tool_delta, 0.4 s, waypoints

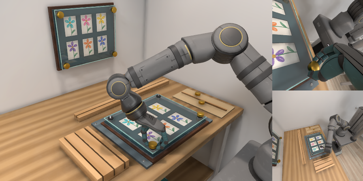R 63 459 542, 0 100 0, 97 0 -25, 23, tips 12 21 105, 20 57 105, 5 57 105. Base. Camera 511, 1 45 89, 100 -2 0

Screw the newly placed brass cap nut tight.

R500500500500500578482t502512497i499496499m500496498 B500499500
